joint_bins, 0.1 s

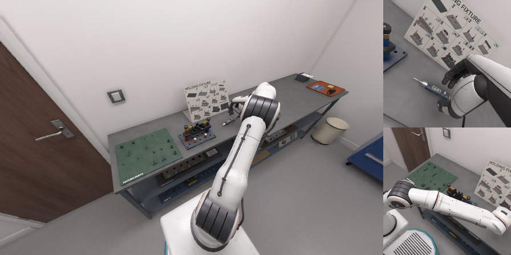R joints 59 45 66 21 67 -99, 539 -549 114, -1 1 -100, 100 5 0, 44, tips 21 34 176, 34 99 178, 9 99 178, -14 57 94, -30 56 84. Torso joints 525. Base. Head -28 45. Camera 13 115 745, 63 -34 -70, -47 -88 0

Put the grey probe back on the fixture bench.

done
